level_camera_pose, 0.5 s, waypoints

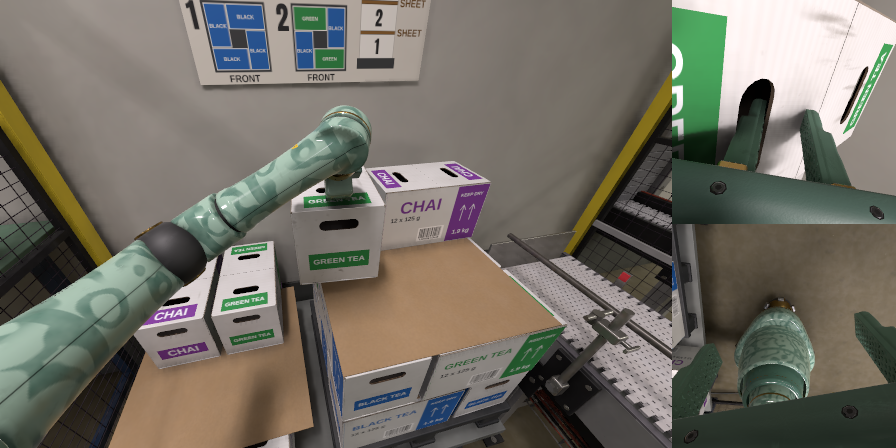R 475 256 -73, -1 100 -1, 54 0 -84, 110. L -8 237 523, -8 66 75, -9 -75 65, 30. Base. Head 17 33. Camera 997, 0 55 83, 100 0 0
R619564232499600499554500416110 L498559381492566575491425565030 B500500500 E500500

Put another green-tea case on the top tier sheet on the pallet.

R619564231500600500554500416110 L504565385484564575485423562027 E499499
